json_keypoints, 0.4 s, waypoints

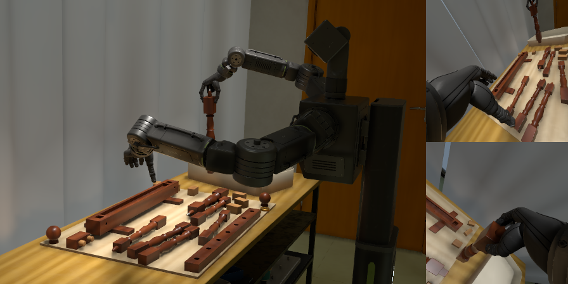R 602 -358 397, 0 0 -100, 100 0 0, 35, tips 13 15 104, 20 63 105, 5 62 105, -9 35 47, -18 35 43. L 493 361 276, 0 -40 -92, -77 59 -25, 81, tips 13 10 103, 18 -89 104, 3 -90 105, -11 -90 102, -24 -88 86. Base. Camera -234 1720 658, 36 -91 -19, -93 -37 4
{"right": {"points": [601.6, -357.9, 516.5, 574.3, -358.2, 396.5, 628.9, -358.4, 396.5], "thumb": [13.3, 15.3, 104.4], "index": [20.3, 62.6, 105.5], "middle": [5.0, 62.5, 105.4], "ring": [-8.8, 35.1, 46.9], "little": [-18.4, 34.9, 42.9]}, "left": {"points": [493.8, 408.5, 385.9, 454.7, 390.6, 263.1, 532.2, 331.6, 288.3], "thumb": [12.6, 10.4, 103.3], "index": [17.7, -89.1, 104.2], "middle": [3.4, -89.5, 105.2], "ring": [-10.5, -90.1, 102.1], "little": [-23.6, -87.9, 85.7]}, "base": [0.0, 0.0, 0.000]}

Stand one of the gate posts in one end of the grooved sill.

{"right": {"points": [601.6, -339.2, 515.7, 584.3, -340.1, 395.4, 623.2, -340.2, 396.1], "thumb": [15.3, 50.5, 91.4], "index": [18.1, 44.4, 100.4], "middle": [5.1, 44.4, 97.4], "ring": [-9.0, 35.3, 46.8], "little": [-18.0, 35.0, 42.8]}, "left": {"points": [493.7, 408.7, 385.9, 454.6, 390.6, 263.1, 532.1, 331.6, 288.3]}}
